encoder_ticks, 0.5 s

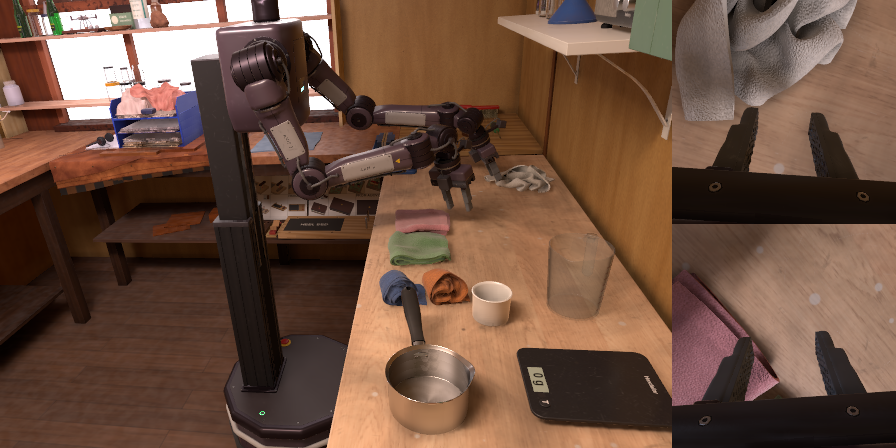R joints 14 -6 -7 90 -27 -88 -18, 560 -87 961, 26 12 -96, 78 -61 14, 49. L joints 38 11 -18 55 -21 -63 45, 711 228 936, 43 9 -90, 20 -98 1, 41. Torso joints 874. Base. Camera 404 -1392 1514, -13 90 -42, 99 11 -7
2211,1980,1967,3068,1744,1044,1840,49,2480,2174,1848,2676,1808,1326,2559,41,874,0,0,2048

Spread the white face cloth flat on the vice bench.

2211,1980,1967,3068,1744,1044,1840,49,2525,2165,1824,2570,1840,1384,2537,41,874,0,0,2048
